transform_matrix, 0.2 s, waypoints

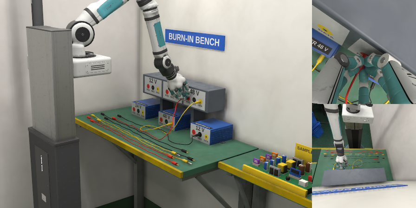R 617 -121 218, 63 -1 -78, -26 -94 -20, 10, tips 0 -12 146, 10 -3 145, 6 10 145, -10 13 147, -16 -5 147. Base. Camera -895 -1759 752, 60 76 -25, 78 -62 1
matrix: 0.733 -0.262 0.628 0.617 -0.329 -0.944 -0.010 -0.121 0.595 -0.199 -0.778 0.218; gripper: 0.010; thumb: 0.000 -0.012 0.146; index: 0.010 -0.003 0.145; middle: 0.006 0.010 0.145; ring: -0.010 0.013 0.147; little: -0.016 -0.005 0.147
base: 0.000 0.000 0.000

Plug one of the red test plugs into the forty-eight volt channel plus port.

matrix: 0.725 -0.258 0.638 0.617 -0.327 -0.945 -0.010 -0.122 0.606 -0.201 -0.770 0.217; gripper: 0.022; thumb: 0.000 -0.020 0.147; index: 0.019 -0.006 0.147; middle: 0.012 0.017 0.147; ring: -0.012 0.017 0.147; little: -0.019 -0.006 0.147
